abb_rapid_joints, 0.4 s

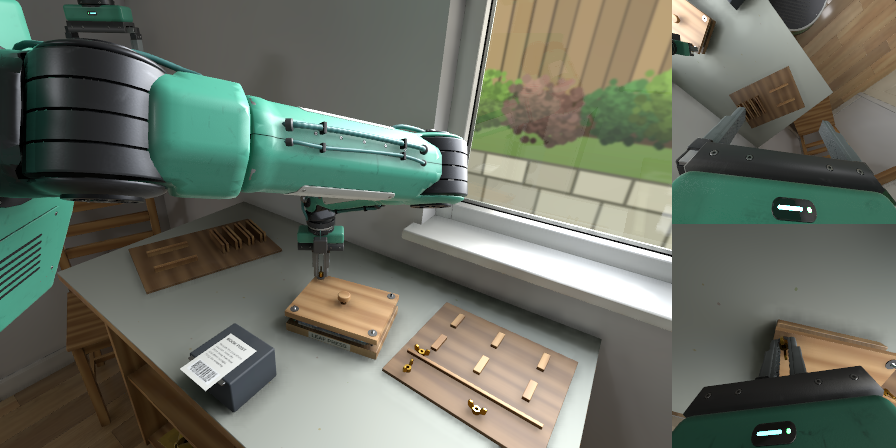R joints 63 60 -91 90 -104 66 34, 558 -421 76, -1 0 -100, -1 -100 0, 13. L joints 113 16 -93 80 111 -98 65, 606 19 541, 0 0 -100, 0 100 0, 110. Torso joints 821. Base. Camera -252 -444 614, 90 -1 -45, -1 -100 1
T_ROB_R: MoveAbsJ [63.3,60.0,-91.4,89.8,-104.1,65.8,33.8], vmax, fine, tool0;
T_ROB_R: g_MoveTo 12.7;
T_ROB_L: MoveAbsJ [113.3,16.3,-92.7,80.1,111.4,-97.6,64.8], vmax, fine, tool0;
T_ROB_L: g_MoveTo 110.0;
Set_torso [821.5];
Set_base [0.0,0.0,0.0];

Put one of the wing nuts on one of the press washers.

T_ROB_R: MoveAbsJ [63.1,60.0,-91.4,89.7,-104.2,65.6,33.7], vmax, fine, tool0;
T_ROB_R: g_MoveTo 38.7;
T_ROB_L: MoveAbsJ [113.4,16.4,-92.7,80.3,111.4,-97.6,64.9], vmax, fine, tool0;
